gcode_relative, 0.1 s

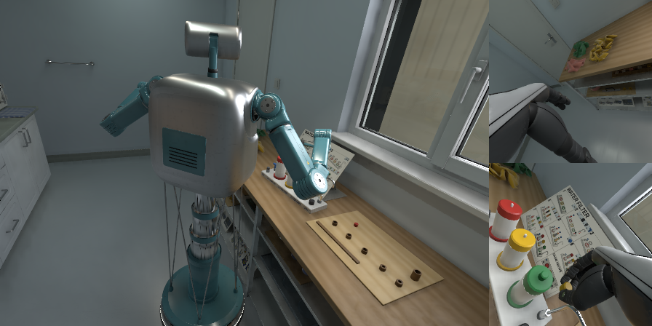R 329 -435 217, 2 -1 -100, 99 -16 2, 8, tips 15 36 124, 24 58 125, 5 59 125. L 329 482 281, 0 0 -100, -100 0 0, 96, tips 15 12 123, 21 -106 124, 4 -106 125. Base. Camera -847 -486 741, 85 31 -43, 38 -92 8

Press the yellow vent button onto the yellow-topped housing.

T1 G91 G1 X13.4 Y18.8 Z-0.7 A0.0 B-0.1 C4.1 S0.0
